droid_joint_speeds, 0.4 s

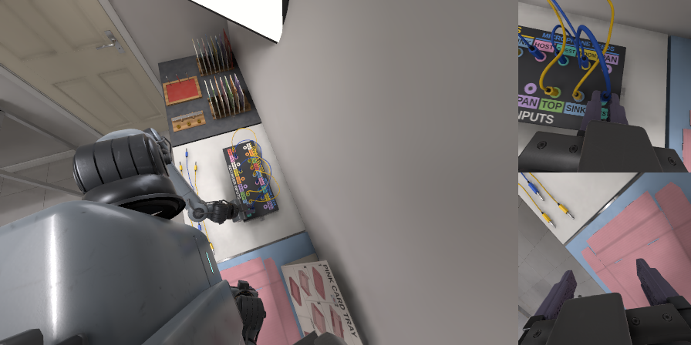R joints -48 14 -32 132 -20 -90 -1, 39 -54 228, -22 17 -96, 78 -57 -28, 94. L joints -15 49 -73 109 47 -34 36, 216 210 118, 61 -7 -79, -13 -99 0, 15. Torso joints 706. Head 64 68. Camera 185 51 994, 16 34 -93, 90 -44 0

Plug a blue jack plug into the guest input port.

[0.00, 0.00, 0.00, 0.00, 0.00, 0.00, 0.00, 0.00, 0.03, -0.05, -0.02, -0.16, -0.07, 0.09, 0.12, 1.00, -0.001, 0.00, 0.00]
